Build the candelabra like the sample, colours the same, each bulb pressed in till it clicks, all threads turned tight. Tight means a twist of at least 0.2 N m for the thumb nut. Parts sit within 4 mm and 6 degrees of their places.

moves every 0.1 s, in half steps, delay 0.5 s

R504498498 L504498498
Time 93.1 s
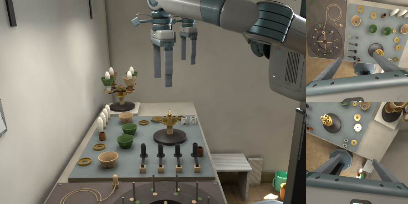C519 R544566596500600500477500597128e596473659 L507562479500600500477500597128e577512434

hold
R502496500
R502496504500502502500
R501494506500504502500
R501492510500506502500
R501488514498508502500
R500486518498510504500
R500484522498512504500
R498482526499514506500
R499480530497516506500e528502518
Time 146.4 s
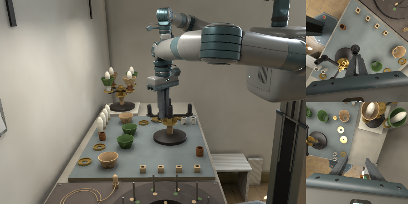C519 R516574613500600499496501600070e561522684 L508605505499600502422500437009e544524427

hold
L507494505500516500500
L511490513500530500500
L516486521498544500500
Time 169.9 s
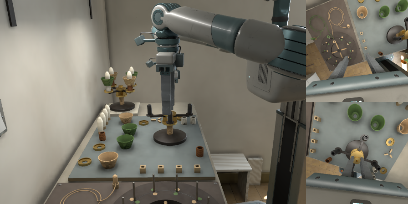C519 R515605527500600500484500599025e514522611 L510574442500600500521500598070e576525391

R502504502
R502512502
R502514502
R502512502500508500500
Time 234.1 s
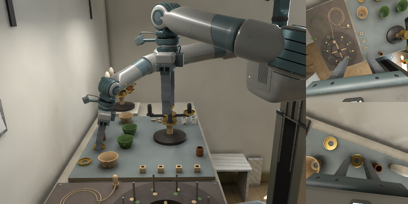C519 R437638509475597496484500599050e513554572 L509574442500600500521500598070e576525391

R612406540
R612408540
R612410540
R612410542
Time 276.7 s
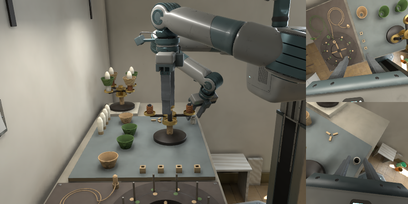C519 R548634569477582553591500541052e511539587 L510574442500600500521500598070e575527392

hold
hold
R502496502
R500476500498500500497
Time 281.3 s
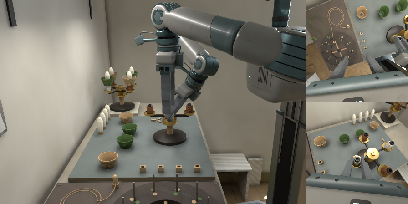C519 R514605506453582534558500581028e523514558 L510574442500600500521500598070e575527392

R502464502
R495436507498500498500
R485412515495500494500
R467414531491500489540
R442434549486500481540
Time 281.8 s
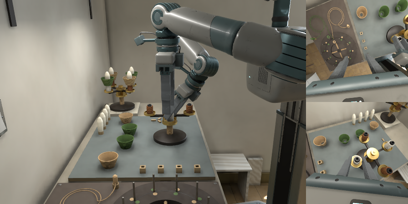C519 R514605506454582534558500581041e522514558 L510574442500600500521500598070e575527392

R424468565482500476540
R408498575479500472518e465524642
R405520579477500470500
R403530581477500470500
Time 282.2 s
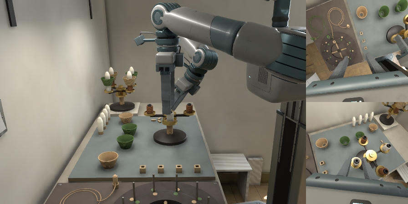C519 R512595507455583533558500581041e523507564 L510574442500600500521500598070e575527392

R403534581477500470500
R403538579477500470500
R406546577477500470500
R410558574477502472500
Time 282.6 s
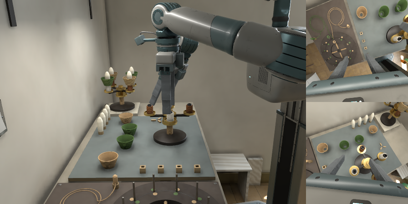C519 R500590516466591524558500581099e517509585 L510574442500600500521500598070e575527392

R422578567480502476500
R435596556484500481500
R452610543489500487500
R468612529493500491500
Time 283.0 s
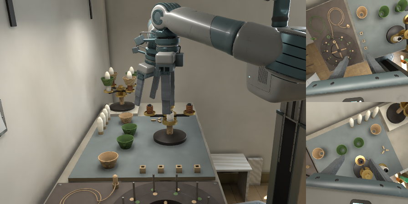C519 R485596528483598513558499581099e514519604 L510574442500600500521500598070e575527391

R482602520495500494500
R491580511
R497552506
R500528504
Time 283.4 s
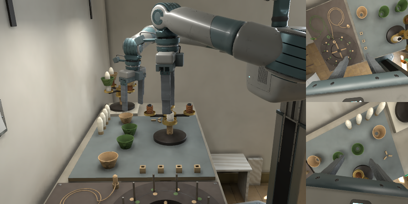C519 R473606537496600503559500581099e513529612 L510574442500600500521500598070e575527391

hold
R502502502
hold
hold
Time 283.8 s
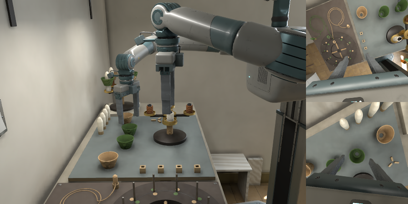C519 R469623541501600500559499581099e512540613 L510574442500600500521500598070e575527391

R502516502e499510494
R504534502e497518488
R504544502e497524490
R502538500
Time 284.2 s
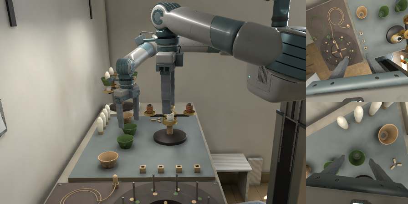C519 R469627541500600500559500581099e512542613 L510574442500600500521500598070e575527391

R502526502
hold
hold
R502500502500500500473
R502498502
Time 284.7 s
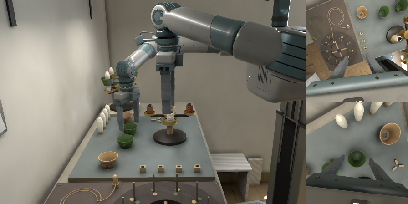C519 R469630541500600500558500581099e512544613 L510574442500600500521500598070e575527391

hold
hold
R502494502
R502476502498500500496
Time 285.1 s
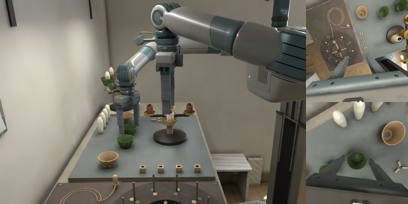C519 R469634541500600500558500581096e512546612 L510574442500600500521500598070e575527391

R504450502
R508416503500498500500
R516390505500496500500
R531376507500492500500
R545372508500488500500
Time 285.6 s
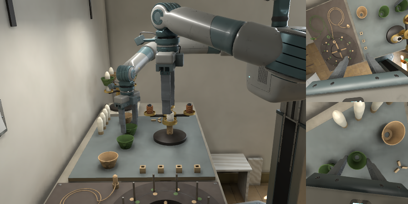C519 R469634541500600500558500581074e512546612 L510574442500600500521500598070e575527391

R563378512500480500500e515428531
R580388515500476500500
R598402519500470498500
R610416520500466498500
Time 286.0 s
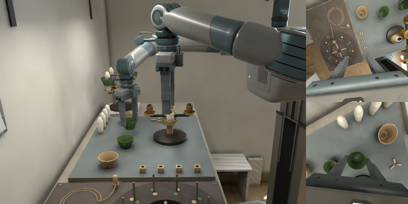C519 R470624541500600500558500582074e512540614 L510574442500600500521500598070e575527391

R618426521502464498500
R623432523502462498500
R625440523502462498500e524460542
R625450523500462498500
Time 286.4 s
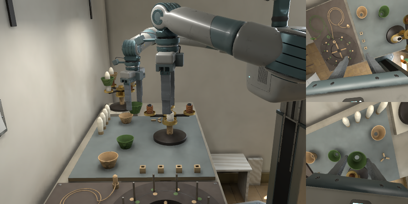C519 R479603543499600500549501587074e515526622 L510574442500600500521500598070e575527391

R612474520500466498500
R592500518500472498500
R561524513500480498500
R535534507
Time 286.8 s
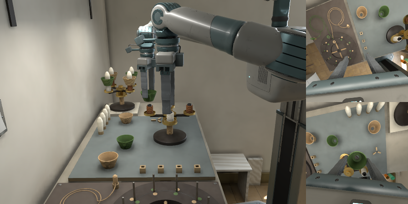C519 R495592545499600500534501594074e518521628 L510574442500600500521500598070e575527392

R516528503
hold
hold
hold
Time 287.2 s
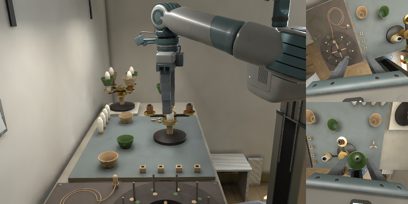C519 R512587548499600500515501599074e521517633 L510574442500600500521500598070e575527392

hold
hold
R502504502
R502510504
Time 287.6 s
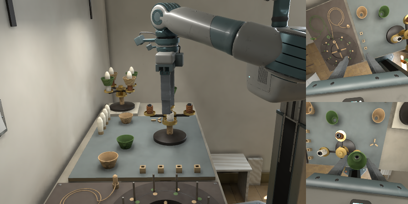C519 R516591549500600500510500599074e521520634 L509574442500600500521500598070e575527392

R502516504
R502516502
R502512502
hold
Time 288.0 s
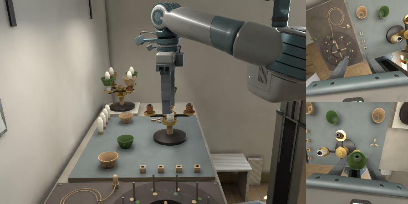C519 R517592549500600500510500599074e521520634 L510574442500600500521500598070e575527392

hold
hold
R502500502500500500514
hold
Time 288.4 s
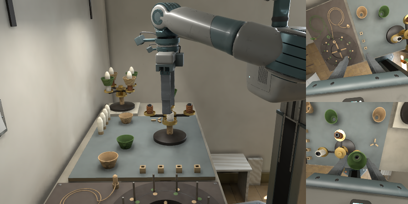C519 R517594549500600500510500599074e521521634 L510574442500600500521500598070e575527392

hold
hold
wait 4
R500486500
R500464502
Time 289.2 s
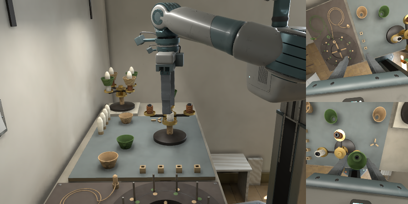C519 R517594549500600500510500599085e521521634 L510574442500600500521500598070e575527392

R489448507e508474503
R470448519e511476511
R443470533500500500511e510496519
R418504548e509516529
R399536559
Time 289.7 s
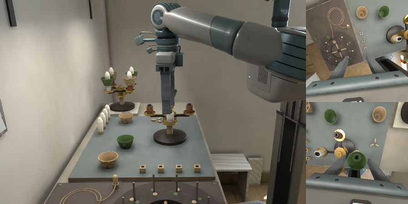C519 R516594549500600500510500599088e521521634 L510574442500600500521500598070e575527392

R391558564
R389566564
R389572564
R389572564
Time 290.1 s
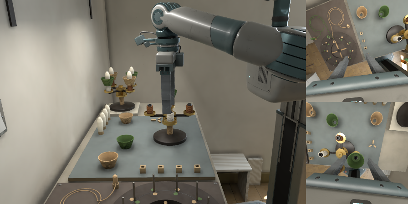C519 R511587552500600500510500599099e523519637 L510574442500600500521500598070e575527392

R389574564
R389576564
R393580562e489546489
R401586557
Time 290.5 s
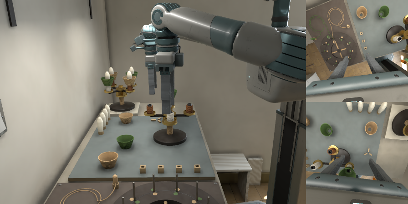C519 R496594560501600499510501599099e523524641 L509574442500600500521500598070e575527392

R416592548
R437588536
R460574522
R481552512
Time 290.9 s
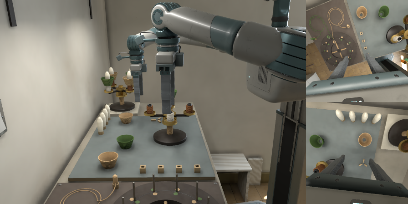C519 R478606570501600499510501599099e522533643 L510574442500600500521500598070e575527392

R492528505
hold
hold
hold
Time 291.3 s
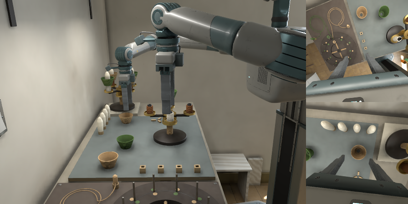C519 R464620578501600499510500599099e521540641 L510574442500600500521500598070e575527392

hold
hold
hold
R504498500
